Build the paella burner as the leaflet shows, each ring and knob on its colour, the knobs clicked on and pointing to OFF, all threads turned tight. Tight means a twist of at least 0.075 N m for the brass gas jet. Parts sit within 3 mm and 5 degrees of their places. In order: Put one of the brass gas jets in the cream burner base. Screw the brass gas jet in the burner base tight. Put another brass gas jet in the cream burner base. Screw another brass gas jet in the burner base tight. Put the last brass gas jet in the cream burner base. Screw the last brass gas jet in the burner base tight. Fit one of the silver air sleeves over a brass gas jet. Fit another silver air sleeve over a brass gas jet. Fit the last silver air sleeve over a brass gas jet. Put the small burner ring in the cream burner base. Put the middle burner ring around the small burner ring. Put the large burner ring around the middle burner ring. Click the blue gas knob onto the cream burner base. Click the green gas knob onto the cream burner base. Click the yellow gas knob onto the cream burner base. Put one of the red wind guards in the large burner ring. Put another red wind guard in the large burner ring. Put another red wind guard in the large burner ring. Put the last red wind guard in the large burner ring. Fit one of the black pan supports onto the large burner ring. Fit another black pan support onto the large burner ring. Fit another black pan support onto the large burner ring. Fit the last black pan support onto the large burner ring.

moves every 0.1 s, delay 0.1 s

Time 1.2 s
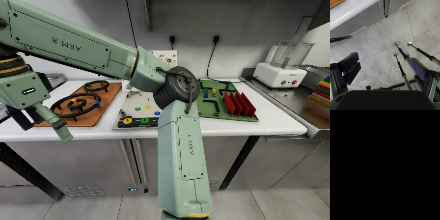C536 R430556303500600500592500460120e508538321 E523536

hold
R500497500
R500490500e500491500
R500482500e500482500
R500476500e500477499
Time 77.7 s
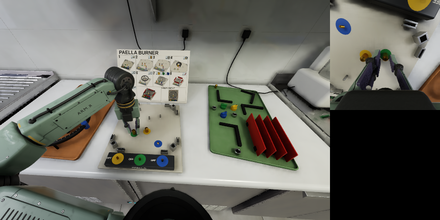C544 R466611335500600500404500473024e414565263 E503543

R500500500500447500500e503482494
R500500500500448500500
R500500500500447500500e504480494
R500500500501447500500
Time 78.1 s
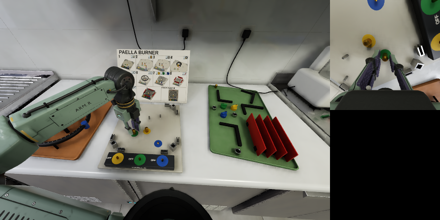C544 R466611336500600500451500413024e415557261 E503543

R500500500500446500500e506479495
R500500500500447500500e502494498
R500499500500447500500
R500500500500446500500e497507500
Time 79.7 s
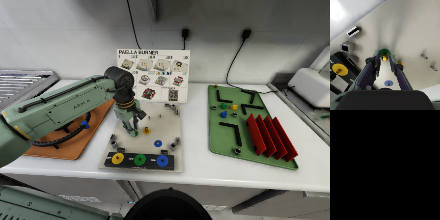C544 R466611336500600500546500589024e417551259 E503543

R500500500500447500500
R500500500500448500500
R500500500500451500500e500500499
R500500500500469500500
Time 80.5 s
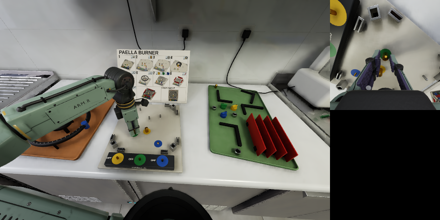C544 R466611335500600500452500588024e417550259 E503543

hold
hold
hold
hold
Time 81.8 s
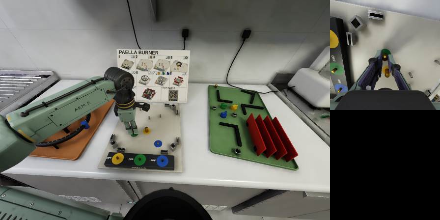C544 R466611335500600500502500600013e416557260 E503543

R500499500500553500500e497517505
R500499500500553500500
R500499500500554500500e499510504
R500499500500553500500e501495499
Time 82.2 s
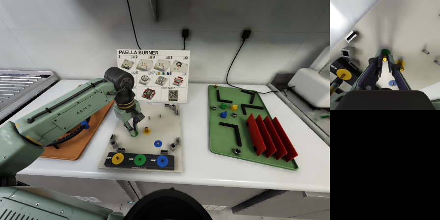C544 R466611335500600500573500569013e414565263 E503543

R500499500500553500500
R500499500500553500500e500504502
R500499500500553500500e501496500
R501499501500552500500e500498500
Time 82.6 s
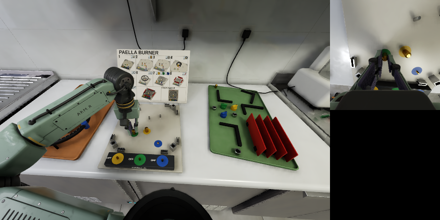C544 R466611335500600500600500496013e414565263 E503543

R501499501500553500500e501496501
R501499501500554500500e500496499
R501499501501553500500e499504500
R501499501501553499500e500501500
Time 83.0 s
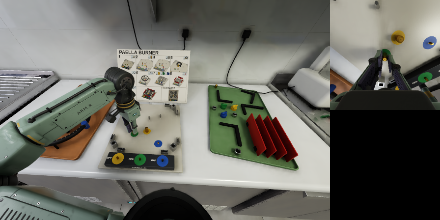C544 R466611335500600499567500426014e414564263 E503543

R501499501500554499500e500497499
R501499501500553500500
R501499501500554500500e500501501
R501499500500554499500e501496499
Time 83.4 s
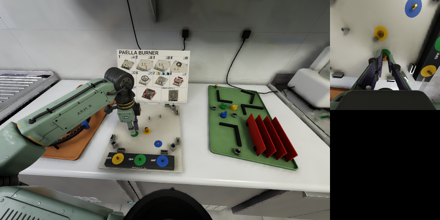C544 R466611335500600500495499400013e414566263 E503543

R501499500500554499500e500501500
R501499500500553499500e500498499
R501499500501554499500e500498498
R502499500501554500500
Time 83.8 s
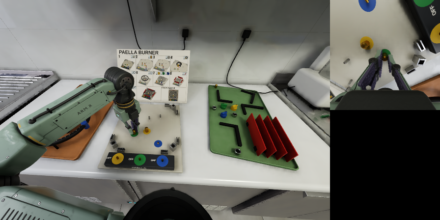C544 R466611335500600499425499433013e414564263 E503543

R502499500500554500500e500499500
R501499500499554499500e501496500
R501499500500549499500
R501499500500531499500e499508502
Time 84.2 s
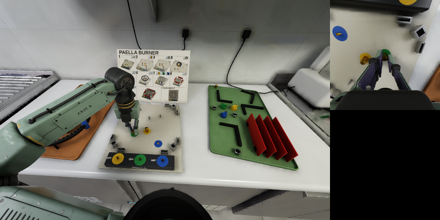C544 R466611336499600500400499508013e414564263 E503543

hold
hold
hold
R501499500500500500510
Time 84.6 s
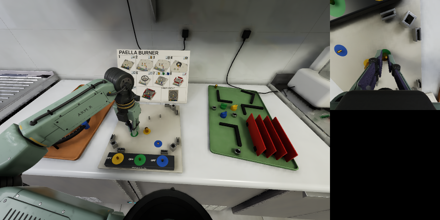C544 R466611336500600500406500535013e414567263 E503543

hold
hold
hold
hold
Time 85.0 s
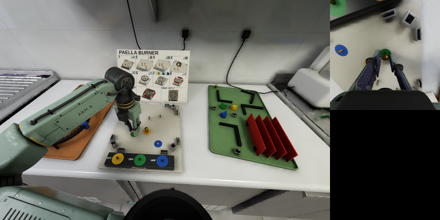C544 R466611336499600500406499535023e414566263 E503543

hold
R500500500500487500500
R500500500500466500500e501490497
R500500499500450500500e502483494
R500499499500445500500
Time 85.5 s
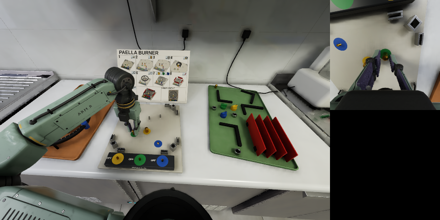C544 R466611336500600500401500512023e414565263 E503543

R500499500500445500500e503482495
R500500500500445499500e505478494
R500500500500445500500
R500500500500444500500e505481495
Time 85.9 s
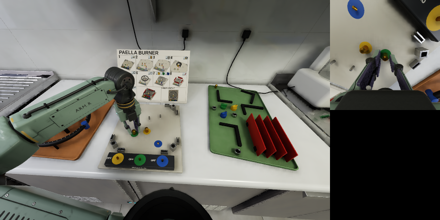C544 R466611335500600500423500436023e416556261 E503543

R500500500500444500500e503488496
R500500500500445500500e500498498
R500500500500445500500e500501500
R500500500500445500500e499502500
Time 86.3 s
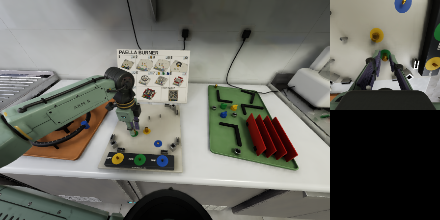C544 R466611335500600500495500400023e417551260 E503543

R500500500500444500500
R500500500500445500500e499501499
R500500500500457500500
R500500500500479500500
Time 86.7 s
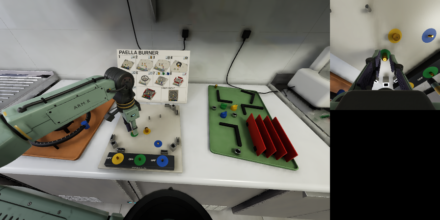C544 R466611335500600500570500429023e417551259 E503543

hold
hold
R500500500500500500476
hold
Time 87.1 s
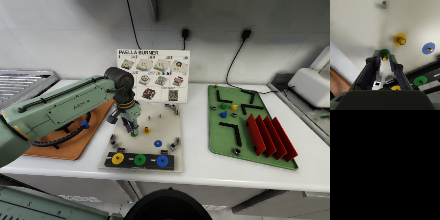C544 R466611335500600500582500443023e417551259 E503543

hold
hold
hold
hold
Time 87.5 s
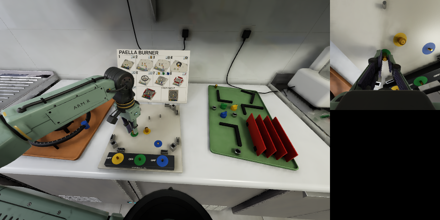C544 R466611335500600500582500443014e417551259 E503543

hold
hold
hold
hold
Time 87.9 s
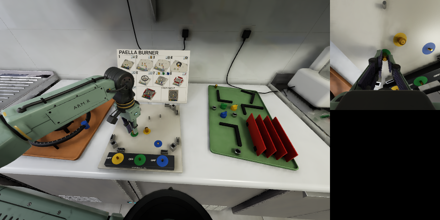C544 R466611335500600500582500443014e417551259 E503543

R500500500500523500500
R500500500500546500500
R500500500500554500500e495520505
R501500500500555500500
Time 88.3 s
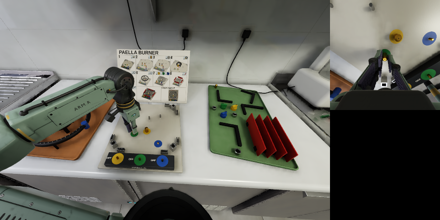C544 R466611335500600500560500420013e416555260 E503543

R501500501500554500500e496518505
R501500501500554499500
R501500501500554499500e498517506
R501500501500554500500e500503502
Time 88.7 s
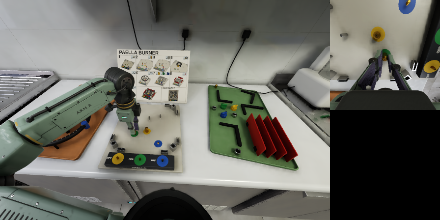C544 R466611335500600500482500402013e414564263 E503543

R501500500500554500500e500498499
R501499500500555499500e500503501
R501499500500555499500e501496499
R501499500500553500500e501496500
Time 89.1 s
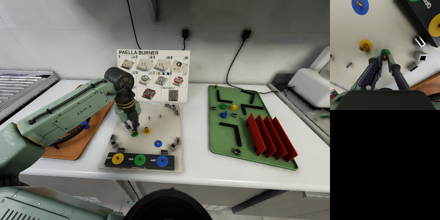C544 R466611335500600500417500444013e414565263 E503543

R501499500500540500500
R501500500500529500500e499507502
R501500500500522499500
R501500500500522499500
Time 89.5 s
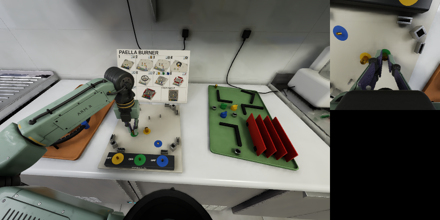C544 R466611335499600500400499501014e414566263 E503543

R501500500500521499500e500505502
R501500500500519500500
R501500500500512500500
hold
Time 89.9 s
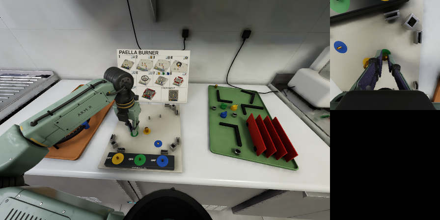C544 R466611336500600500405500530014e414568264 E503543

hold
R501500500500509500500
R501500500500516500500
R501500500500512499500
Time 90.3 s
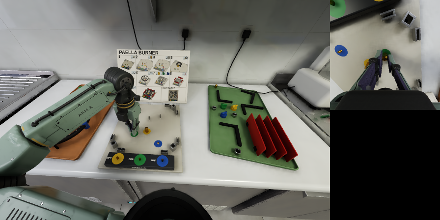C544 R466611335499600500408499538013e414569264 E503543

hold
hold
R501500500500501500510
hold
